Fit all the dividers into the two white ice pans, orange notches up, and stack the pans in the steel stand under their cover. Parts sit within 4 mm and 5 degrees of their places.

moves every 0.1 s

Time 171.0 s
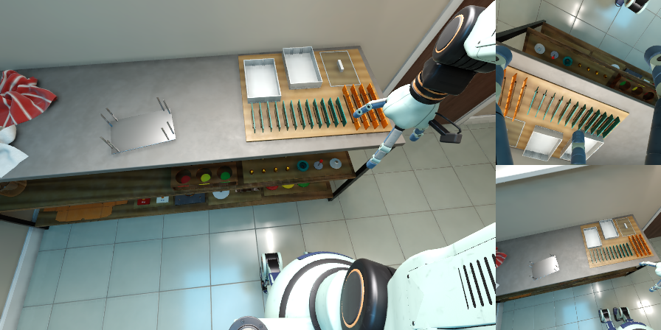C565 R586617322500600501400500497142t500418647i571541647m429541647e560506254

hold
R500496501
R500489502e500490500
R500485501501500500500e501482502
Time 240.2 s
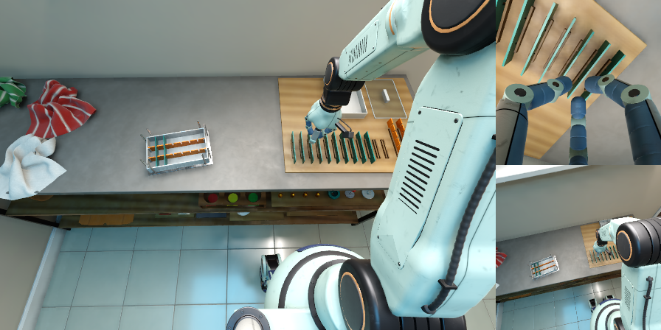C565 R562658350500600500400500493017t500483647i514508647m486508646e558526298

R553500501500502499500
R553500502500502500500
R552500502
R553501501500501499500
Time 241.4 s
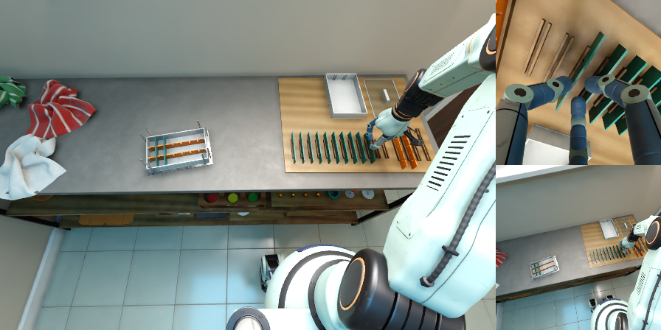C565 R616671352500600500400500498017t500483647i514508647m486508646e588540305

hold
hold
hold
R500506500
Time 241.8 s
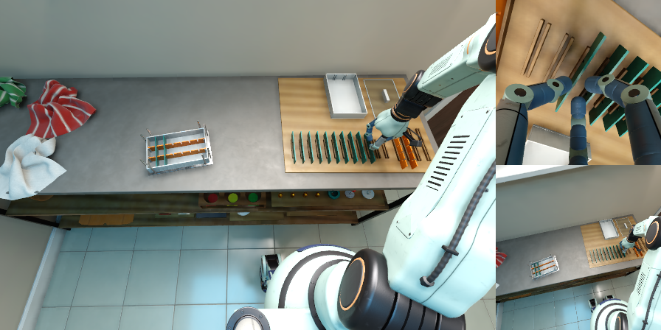C565 R616671352500600500400500498017t500483647i514508647m486508646e588541305

R500512499
R500514499
R500512500t500506500i496497500m503498501
R500507500
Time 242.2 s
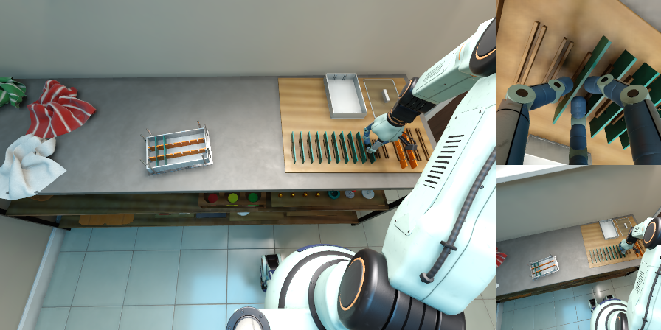C565 R616677351500600500400500498013t500486647i513507647m487508647e589544307

R500503500t500506500i495497500m504498500
Rt500506500i495497500m505497500
Rt500501500i499500500m505497500
Rt500500499m505497499
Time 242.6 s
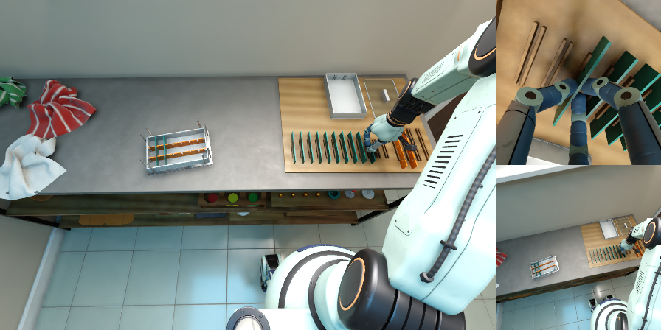C565 R616677352500600500400500498006t500490648i510506648m490506648e589544307

Rm506496499
Rt500514493i485491491m514491490
R500499500t500525486i473484479m525485479
R500492500t500531479i467480470m531480469
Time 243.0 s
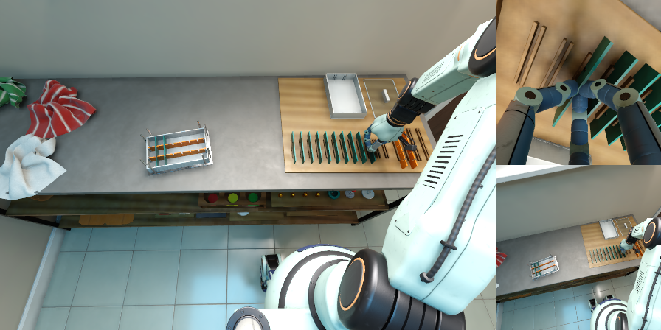C565 R616677351500600500400500498000t500492646i506505645m495505646e589544307

R499483500t500529480m531480469
R496470500500499500500
R491460500
R478461499
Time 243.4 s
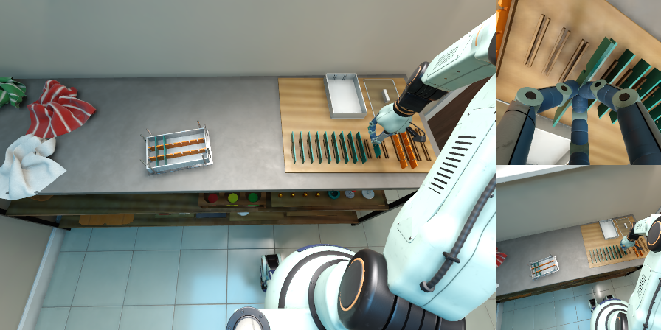C565 R613662351501600501400501498000t500492646i505505645m495505646e586536302

R464469499500499501500
R454479499501498501500
R449489499
R448496499500499500500
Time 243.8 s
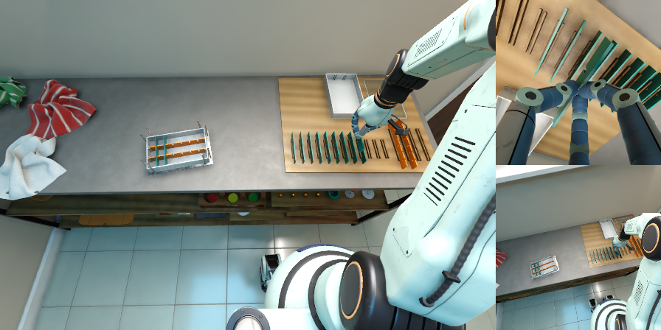C565 R592655351500600502400500496000t500492646i505505645m495505646e574527296

R448499500500498500500
R447500499500498501500
R447500499501498501500
R448500498
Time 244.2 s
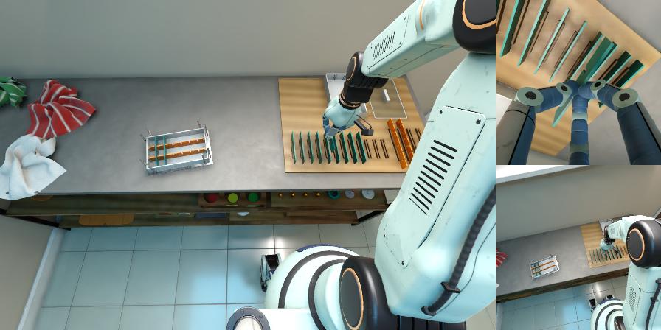C565 R568655350500600503400501493000t500492646i505505645m495505646e563524295

R447500499500498501500
R447500499500498501500
R447500499501499501500
R448500499501498501500
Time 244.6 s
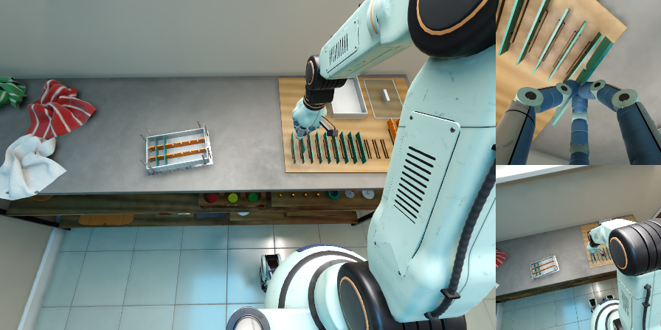C565 R545655349500600503400500491000t500492646i505505645m495505646e552524294

R448500499
R448500499500499501500
R447500499501498501500
R448500499501498501500
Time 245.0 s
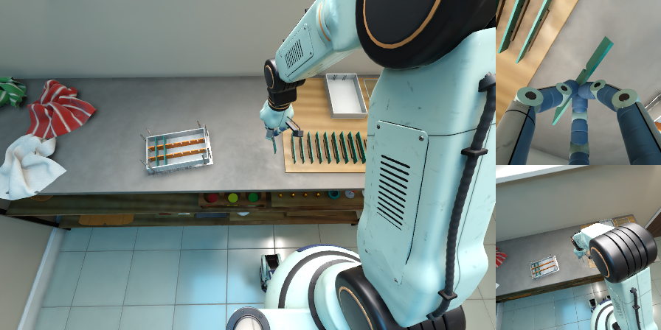C565 R521655349500600504401500488000t500492646i505505645m495505646e542525294

R447500499501498501500
R447500499
R448500499500498501500
R448500499
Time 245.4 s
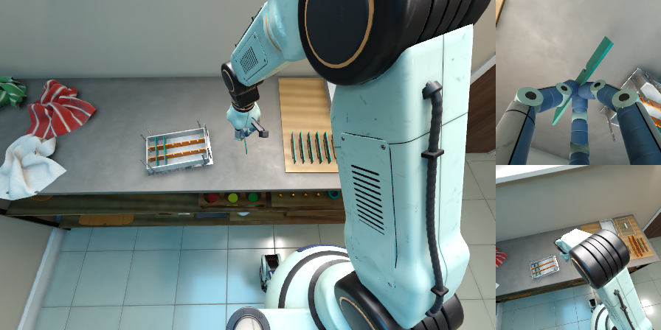C565 R498654348499600505401500485000t500492646i505505645m495505646e530528294

R448500499501498501500
R447500499
R447500499501499500500
R447500499501498500500
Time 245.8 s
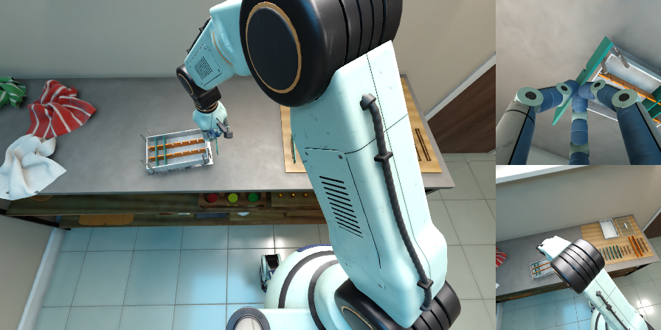C565 R477654348499600506401500483000t500492646i505505645m495505646e518534294

R448500499501498501500
R448500499501498501500
R447500499
R447503499501498501500
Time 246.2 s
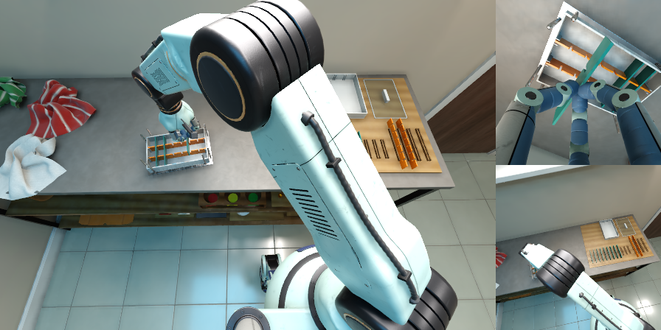C565 R451655347499600507402500480000t500492646i505505645m495505646e506543293

R450507499
R462517499
R475527500500499501500
R488526500
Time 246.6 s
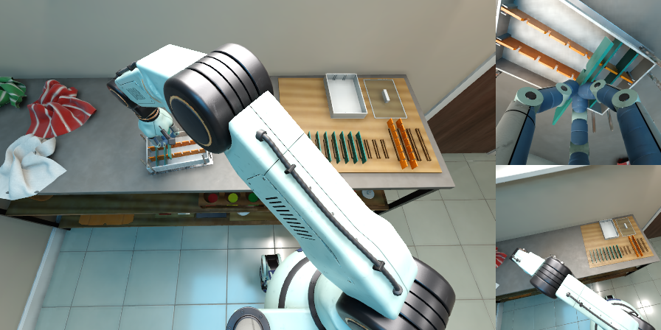C565 R436663346499600507402500479000t500492646i505505645m495505646e496556294

R497519500
R500510500
hold
hold
hold
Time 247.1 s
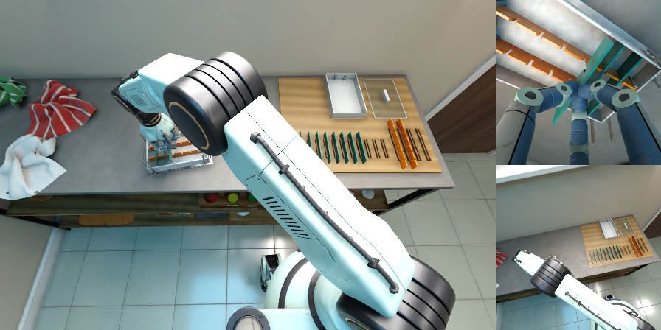C565 R436667346498600507402499479000t500492646i505505645m495505646e494559295

R501501501501500500500
R502503501502499499500
R501505500
R500506499
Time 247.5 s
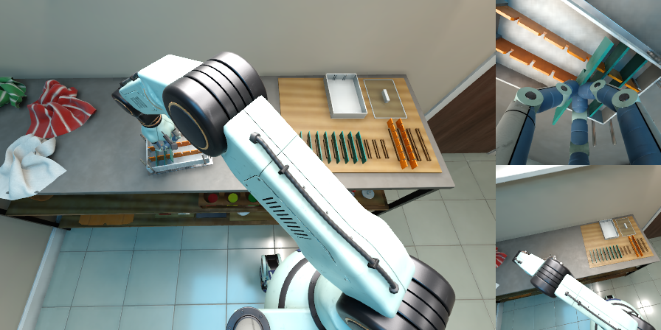C565 R436668347498600509403500478000t500492646i505505645m495505646e494560295

R500506499
R501505499
R500507500498500500500
R500509501496500499500
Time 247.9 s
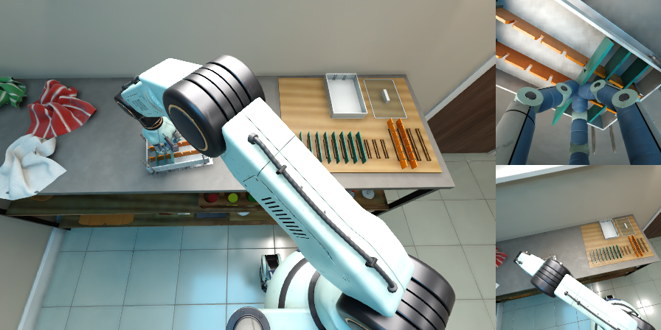C565 R436670346499600509403501478000t500492646i505505645m495505646e493561295

R500509502495500499500
R500508502496500499500
R499506501498500500500
R500505500
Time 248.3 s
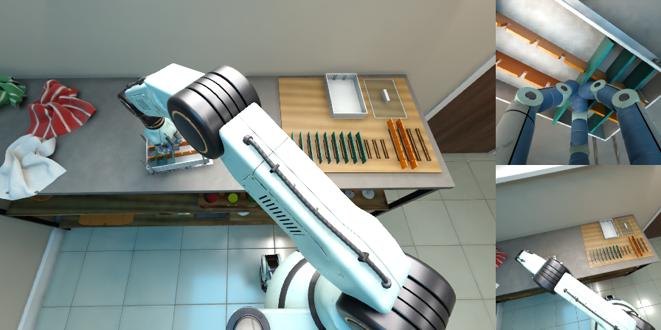C565 R436674347500600502403500478000t500492646i505505645m495505646e493567297

R500502500500500500500
hold
hold
hold
R500502500t500515491i483489488m517489487
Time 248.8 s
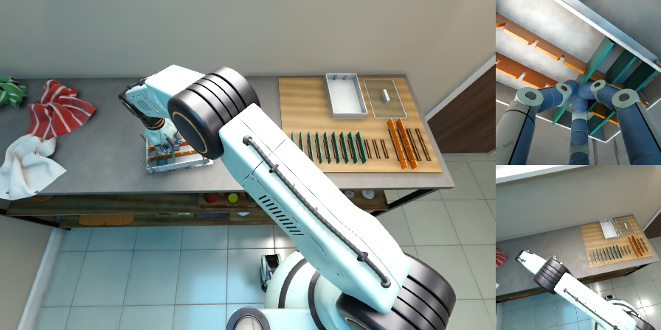C565 R436675347500600502403500478000t500492646i505505645m495505646e493567298

R500504500t500499500i499500500m501500500
R500504500t500498500i502501500m498501500
Rt500497500i503502500m497502500
R500498500t500495499i504502499m495502499
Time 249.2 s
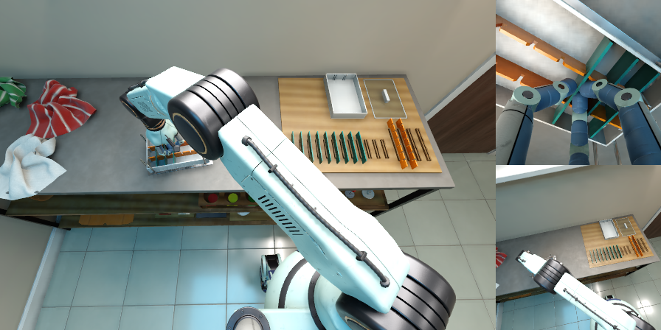C565 R436676347500600502403501478005t500489647i507507646m492506646e492568298

R500493500t500499499i502500500m498500499
R500488500t500496500i506501501m494502500
R501482500
R506472500
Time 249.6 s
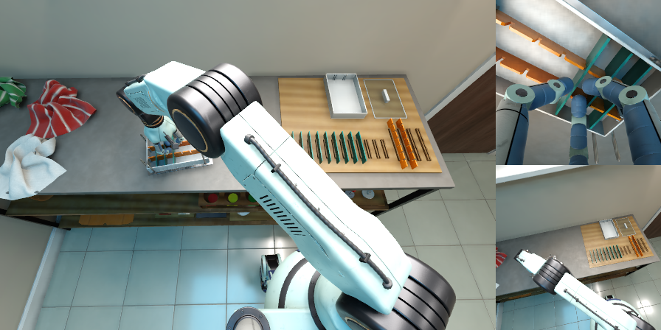C565 R436671347500600502403500478014t500484646i512508646m487508646e493565297

R515465500
R530470501499501500500i501501500
R543481501499502500500
R550491501
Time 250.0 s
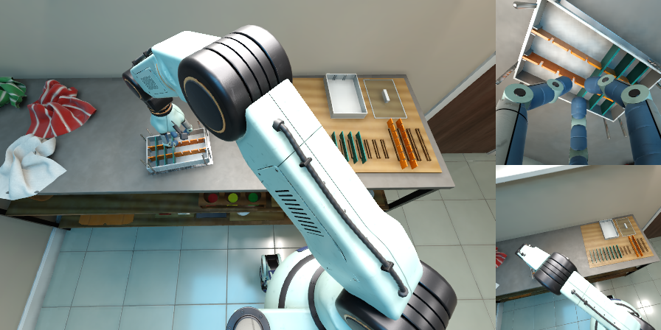C565 R446660347500600502402500479017t500484646i514508646m486509646e502550296

R552497501500502499500
R552499501500502499500
R552499501499502499500
R553500501499502500500
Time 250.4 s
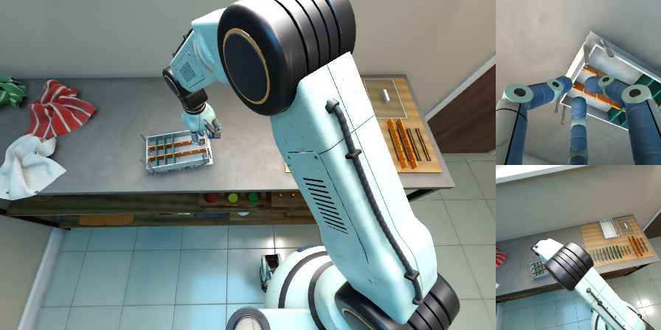C565 R471658348500600502402500482017t500483646i514509646m486509646e514539296

R553500501499502500500
R552500501499502499500
R552500501500502499500
R552500501500502499500
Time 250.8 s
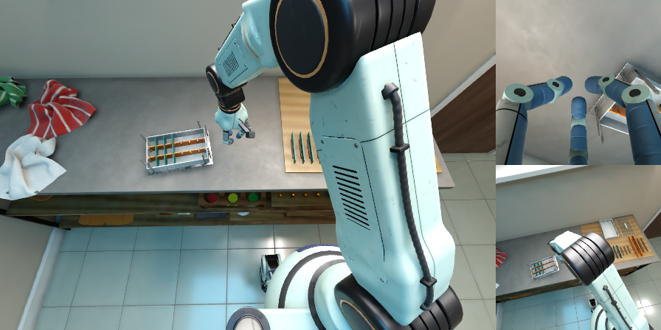C565 R495658348499600501401500485017t500483646i514509646m486509646e527532297

R551500501500502499500
R552500501500502499500
R552500501499502500500
R552500501499502500500
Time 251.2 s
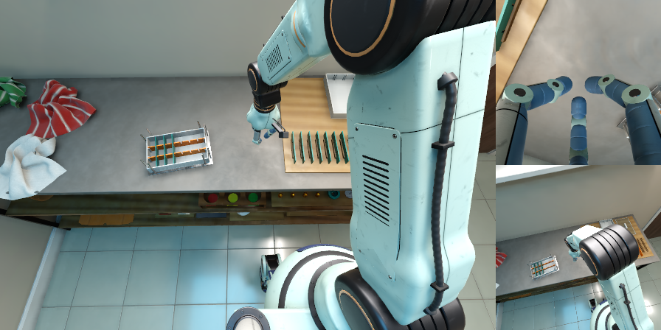C565 R515658349500600501401500487017t500483646i514509646m486509646e538528297

R552500501500502499500
R552500501500502499500
R552500501500502499500
R552500501500502499500
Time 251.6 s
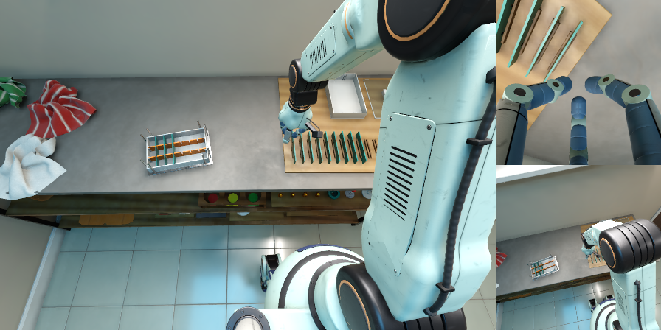C565 R541658350499600501400500491017t500483646i514509646m486509646e549526297

R551500501
R552500501500502500500
R552500501
R552500501499502499500
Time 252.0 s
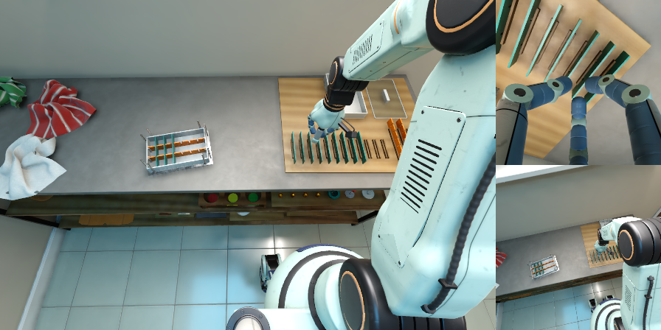C565 R562658350499600501400499493017t500483646i514509646m486509646e561526298

R552500501499502499500
R551501501500502499500
R551501501500502499500
R552503501500502499500
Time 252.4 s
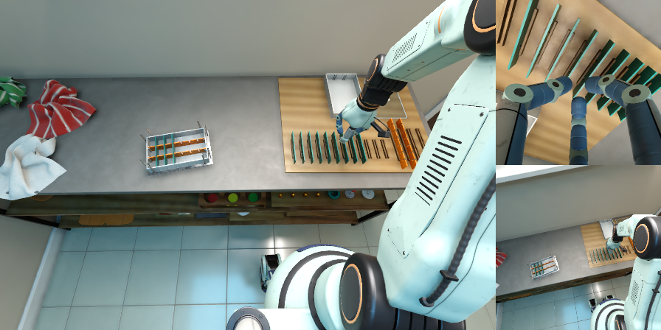C565 R588658351499600500400499496017t500483646i514509646m486509646e572528299

R550508501500502499500
R541519501
R532528501500501500500
R517526501
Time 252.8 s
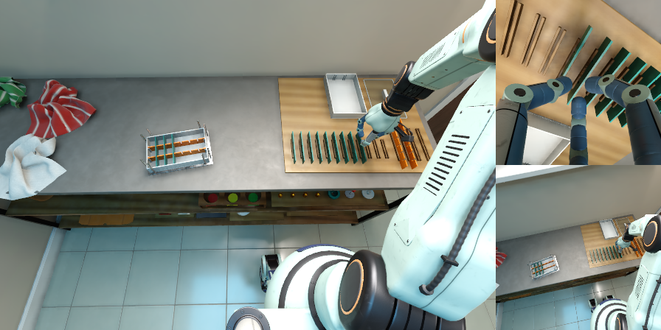C565 R606666351499600500400499498017t500483646i514509646m486509646e582536303

R506519500
R500510500
R499503500
hold
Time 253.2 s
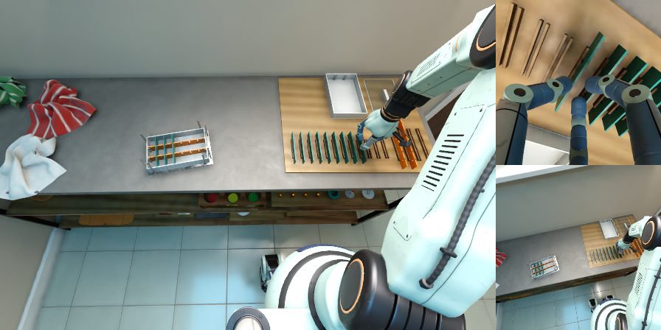C565 R608671352499600500400499499017t500483646i514509646m486509646e584539305

hold
R501506500
R501511500500499499500
R500513500
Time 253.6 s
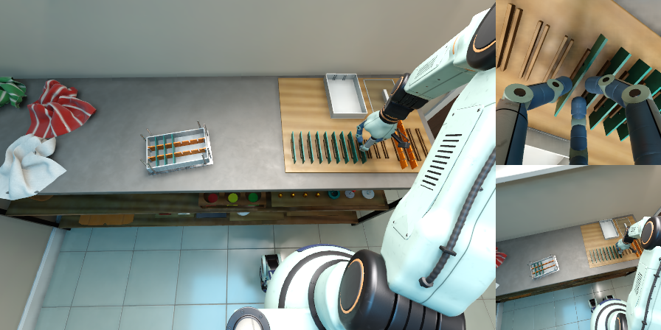C565 R608674351500600500400500498017t500483646i514509646m486509646e585541306

R500511500t500505500i497498500m503498500
R500508500
Rt500505500i497497500m503498500
Rt500505500i496497500m503498500
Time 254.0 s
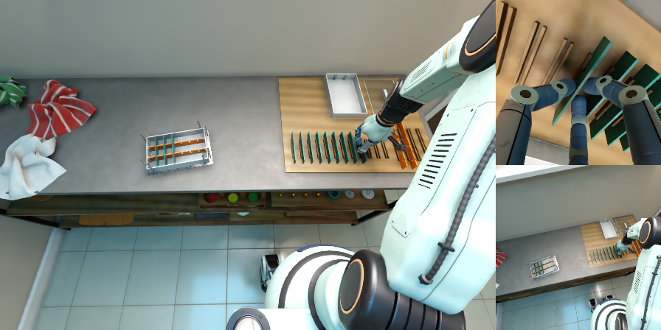C565 R608677352500600500400500498010t500488646i512507646m488507646e585543308

R500500500t500505500m503498500
Rt500499500i501500500m504497500
Ri501500500m504497500
Rm505497500
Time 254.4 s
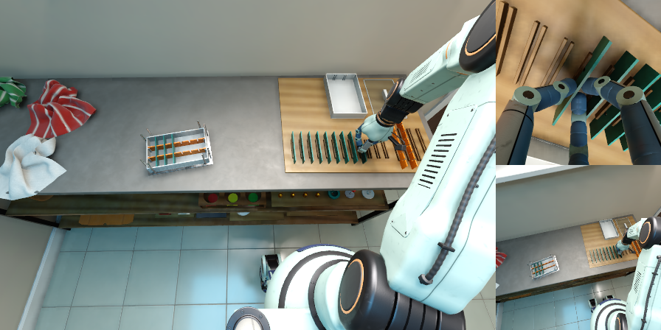C565 R608677352500600500400500498007t500488647i511506647m491506647e585543308

R500499500t500502499i499499499m501499499
R500492500t500513494i486492492m512492491
R500482500t500523486i474485480m524485479
R496467500t500528480i469482472m530481470
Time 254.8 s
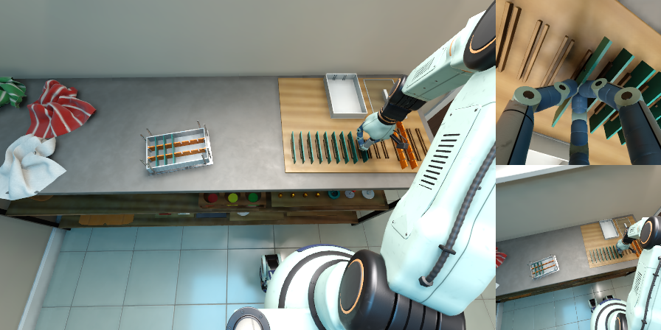C565 R608673352500600500400500498000t500491646i506505644m495504645e584540306

R489457500t500527481m530481471
R474460499501499500500t500526482
R460471499
R451482500500498501500
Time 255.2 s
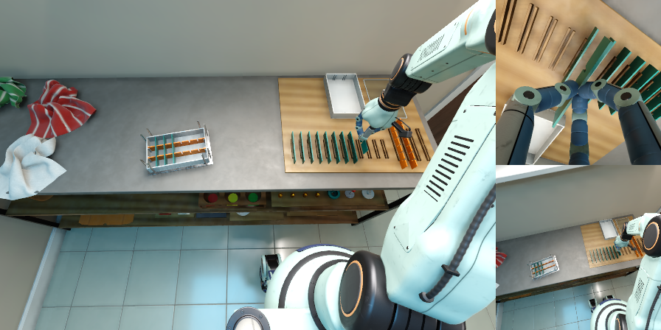C565 R597657351501600502400501497000t500492645i505505644m495505645e576528298

R447491500
R445497499500498501500
R445500499
R445500499501498501500
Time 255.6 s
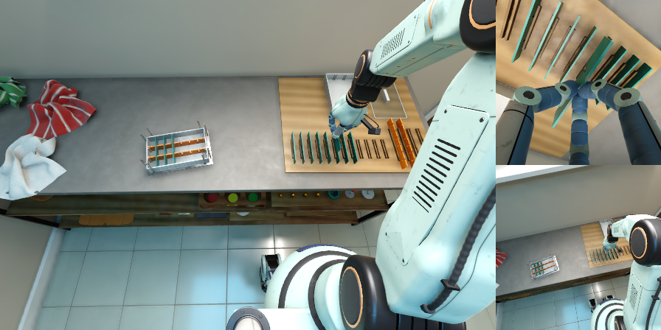C565 R576654351500600502400500494000t500492645i505505644m495505645e564525296

R445500499501498501500
R445500500501498501500
R445500499500498501500
R445500499500498501500
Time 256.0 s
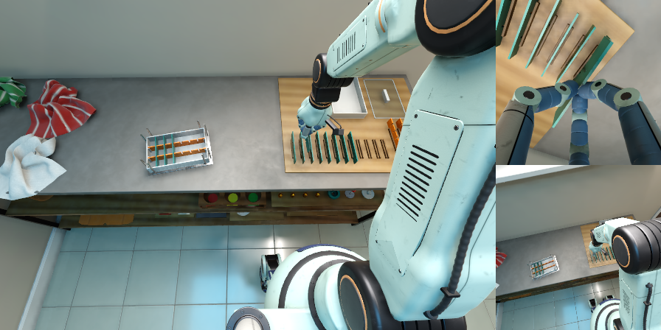C565 R549654350500600503400500491000t500492645i505505644m495505645e553524295

R446500500501498501500
R446500500501498501500
R445500499501498501500
R445500499501498500500
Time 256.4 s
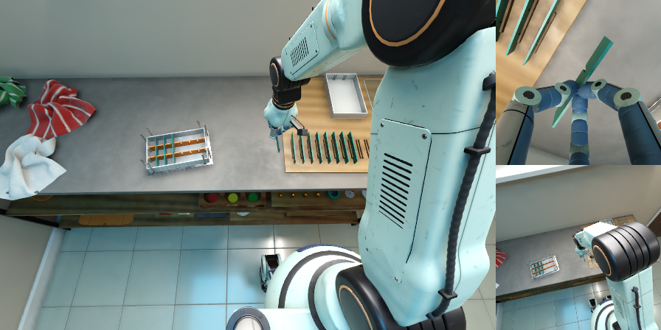C565 R524654350499600504401500488000t500492645i505505644m495505645e542525294

R445500499501498500500
R446500499501498501500
R445500500500498501500
R445500500500498501500
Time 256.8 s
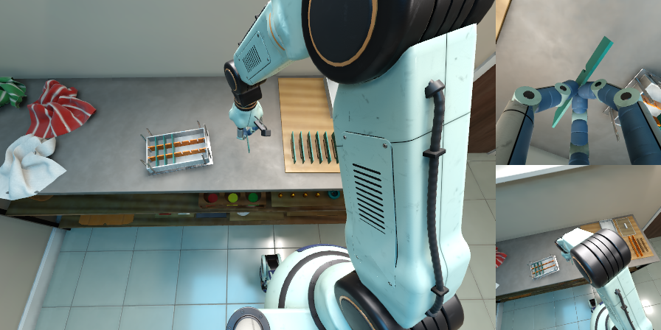C565 R500654349500600505401500485000t500492645i505505644m495505645e530529294

R446501499501498501500
R446500499501498501500
R446500499501498501500
R444500499501498501500
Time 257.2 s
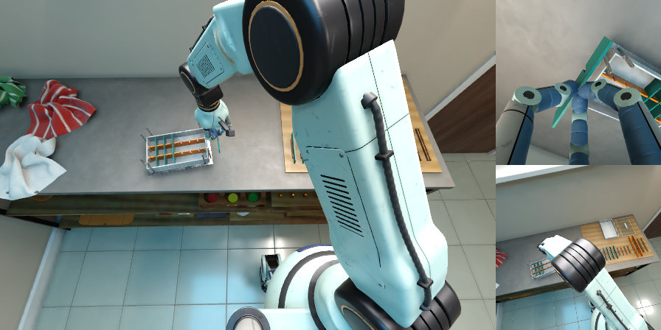C565 R475654349499600506402500482000t500492645i505505644m495505645e517535294

R445500499501498501500
R446502500501498501500
R448506500501498501500
R457516499501498501500
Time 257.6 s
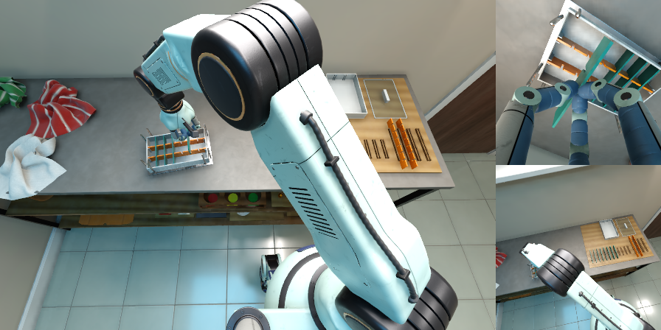C565 R454655348499600507402500480000t500492645i505505644m495505645e505545294

R471526499
R485527500
R496521501
R500511500
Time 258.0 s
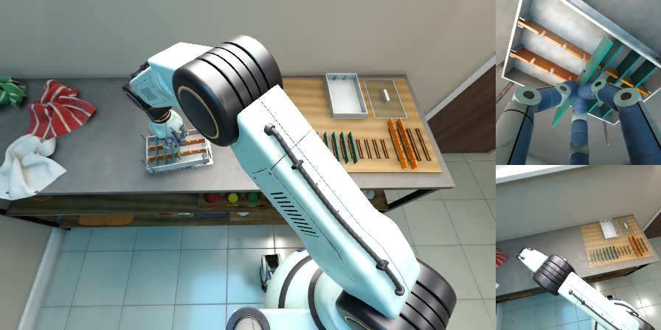C565 R443666348498600508402500479000t500492645i505505644m495505645e498555296

R501503500
hold
hold
R501503500499500499500
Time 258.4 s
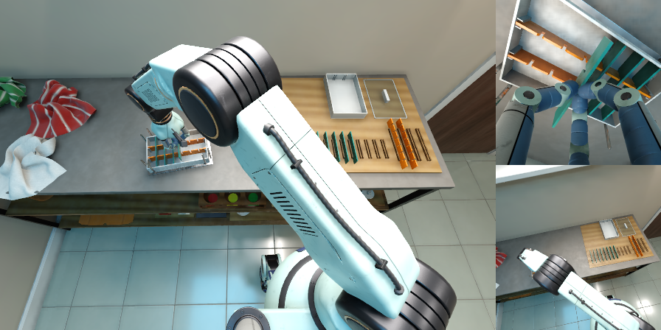C565 R443667348498600508402500479000t500492645i505505644m495505645e498555296

R501506500498500499500
R500507500
R500506500
R500506499
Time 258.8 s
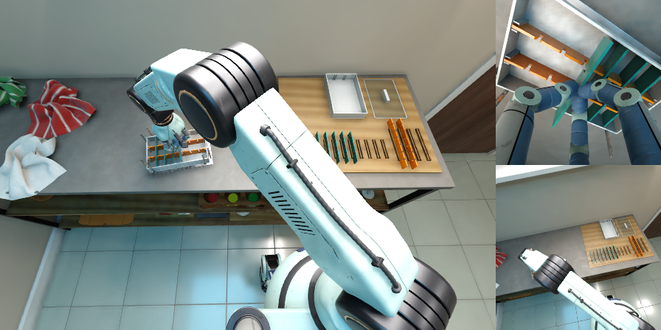C565 R443670348499600506402500479000t500492645i505505644m495505645e497557297

R500505499
R500507500498500499500
R500509501496500499500
R500509502495500499500
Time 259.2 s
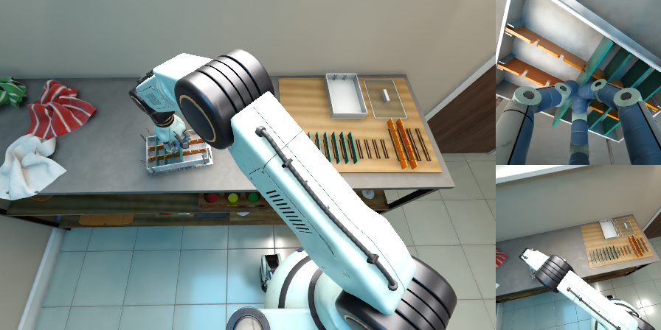C565 R443673348500600502402500479000t500492645i505505644m495505645e497561298

R500508501496500499500
R499505501498500500500
hold
R500500500
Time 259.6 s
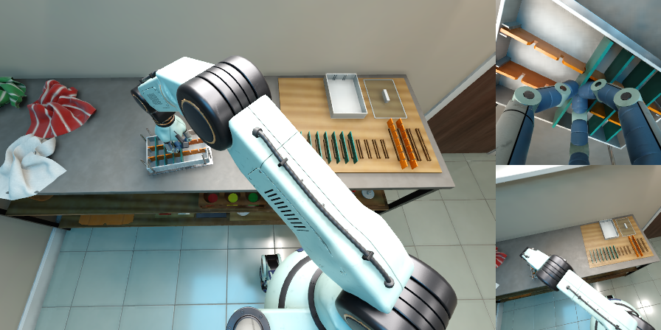C565 R443675348500600499402500479000t500492645i505505644m495505645e496564300

hold
Rt500520487i478486481m523485480
R500502500t500507497i492495495m509494495
R500505500t500499500i501500500m499500500
Rt500497500i502501500m498501500
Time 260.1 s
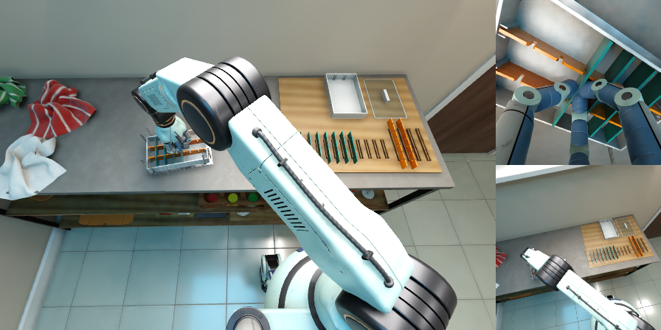C565 R443676348500600499402500479001t500490646i507505645m494505645e496565300

Rt500497499m497501499
R500497500
R500493500t500498500i502501500m498501500
R500488500
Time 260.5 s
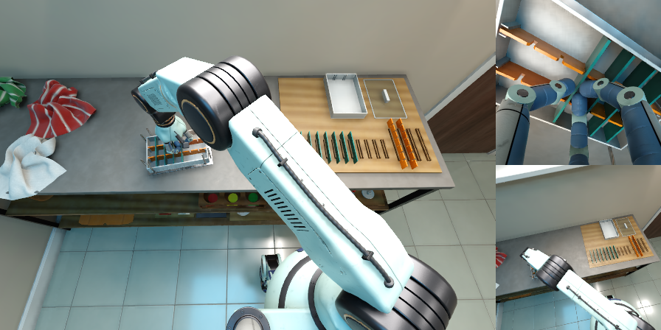C565 R443675348500600499402500479006t500487645i508506644m492506645e496564300

R502482500t500498500i503501501m496502501
R508471500t500498500i504501501m495502501
R518464501500501500500t500498501i504501502
R533471500499502499500t500498501i504501501m497501501
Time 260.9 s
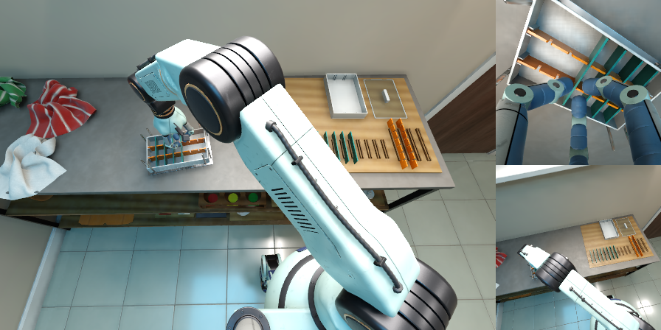C565 R447663349500600500402500479014t500485646i512507645m487508646e501554298

R546482500499502499500i502501501
R552492501500502500500
R555497501500502500500
R555500500499502499500i501500500
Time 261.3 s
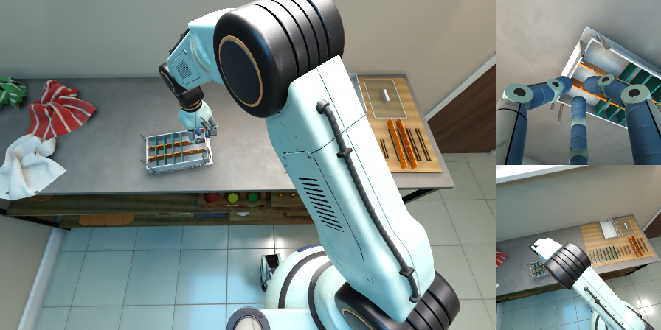C565 R469658349500600500402500482017t500483647i514508646m486509646e513541298

R554500501500502499500
R553500501500502499500
R555500500500502499500
R555500500500502500500
